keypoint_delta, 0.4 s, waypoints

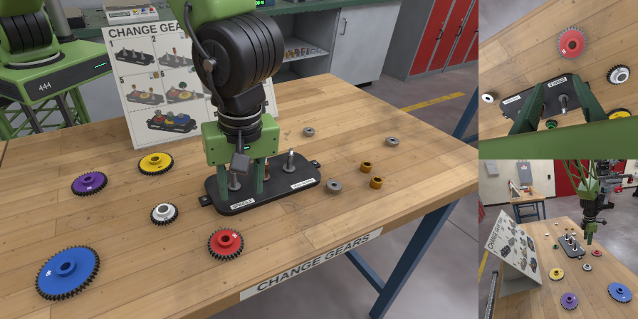R -2 356 366, 0 100 0, -97 0 -25, 51. Base. Camera 1279, -1 61 79, 100 2 0

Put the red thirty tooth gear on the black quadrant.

R473531441501500499501500499 B500500500
